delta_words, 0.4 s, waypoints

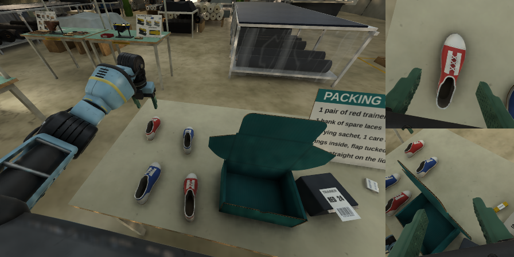R 397 144 220, -53 64 55, 72 0 69, 60. L -220 399 557, 1 99 15, 100 -1 -7, 73. Base. Camera 546, 0 71 71, 100 0 0

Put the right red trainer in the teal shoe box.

R right 0 L right 3 down 83 near 46 cw 1 B500500500
